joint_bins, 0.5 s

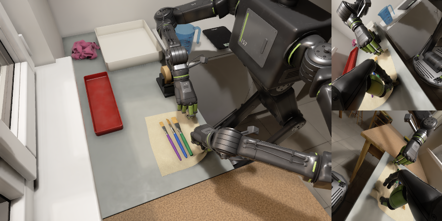R joints 64 32 -81 116 72 -56 -7, 344 30 38, 0 4 -100, 5 100 4, 30, tips 15 24 125, 24 69 126, 6 70 125, -10 40 66, -21 40 59. L joints 74 69 -92 117 107 -51 -52, 354 199 36, -1 -1 -100, -3 100 -1, 0, tips 15 -32 124, 22 -44 123, 7 -44 124, -10 -42 56, -22 -42 51. Torso joints 436. Base. Camera 638 548 743, -23 -60 -77, -94 35 1

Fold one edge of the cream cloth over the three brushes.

118 126 123 129 113 134 132 81 128 128 128 128 128 128 128 128 128 128 128 128 128 128 128 128 128 128 128 128 128 128 0 128 128 128 128 128 128 128 128 128 128 128 128 128 128 128 128 128 128 128
